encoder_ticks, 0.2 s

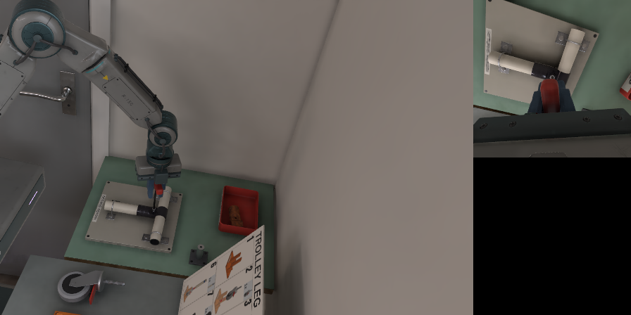R joints -36 28 -16 112 12 42 79, 489 182 105, -1 0 -100, 91 41 0, 17. Torso joints 498. Base. Camera 622 -705 1041, 5 76 -65, 98 10 19
1641,2371,1865,3318,2182,2524,2942,17,498,0,0,2048

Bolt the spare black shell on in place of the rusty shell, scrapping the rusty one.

1572,2386,1778,3314,2240,2533,3233,0,498,0,0,2048
